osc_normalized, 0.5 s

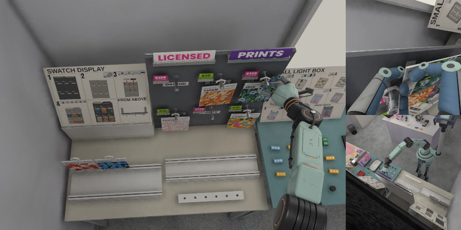R 778 -210 466, 91 17 -38, -42 37 -83, 19, tips 0 12 132, 17 10 108, -16 11 107. Base. Camera 207 200 1425, 41 -2 -91, -5 -100 0

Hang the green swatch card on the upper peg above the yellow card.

[0.020, 0.001, -0.023, 0.000, 0.000, 0.000, 0.73, 0.000, -0.023, 0.024, 0.000, 0.000, 0.000, 0.000, 0.000, 0.000, 0.000, 0.000, 0.000]
